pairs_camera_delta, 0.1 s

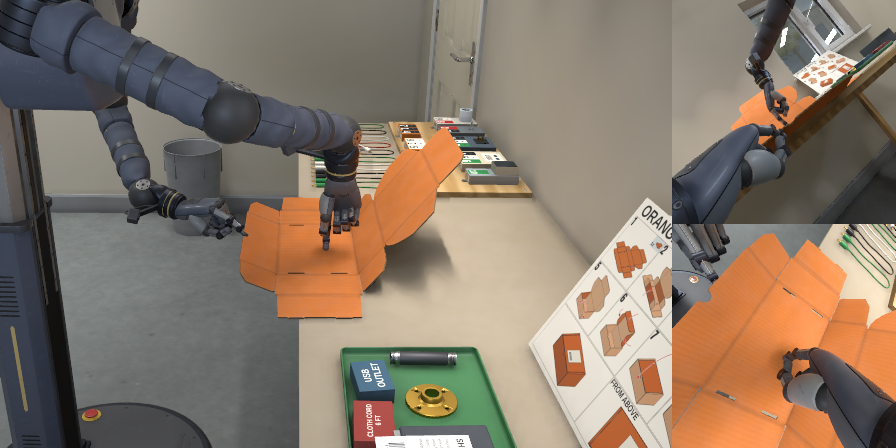R -10 37 1478, -5 99 -14, 3 14 99, 0, tips 33 78 95, 28 110 122, 5 40 64, -10 38 59, -22 38 54. L -231 41 1609, 61 78 12, -73 50 47, 0, tips 32 -78 95, 28 -104 123, 6 -40 64, -10 -37 59, -22 -37 55. Base. Camera 1505, 3 -92 -40

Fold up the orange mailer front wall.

R: position x=-1 y=+8 z=+1 rotation rx=-1.8 ry=+0.0 rz=+0.2 thumb thumb_x=+0 thumb_y=+0 thumb_z=+0 index index_x=+1 index_y=+10 index_z=-5 middle middle_x=+0 middle_y=+0 middle_z=+0 ring ring_x=+0 ring_y=+0 ring_z=+0 little little_x=+0 little_y=+0 little_z=+0 | L: position x=+20 y=-25 z=-12 rotation rx=+0.6 ry=-0.4 rz=+2.1 thumb thumb_x=+0 thumb_y=+0 thumb_z=+0 index index_x=+1 index_y=-6 index_z=-2 middle middle_x=+0 middle_y=+0 middle_z=+0 ring ring_x=+0 ring_y=+0 ring_z=+0 little little_x=+0 little_y=+0 little_z=+0 | base forward=+0 left=+0 turn_left=+0.0
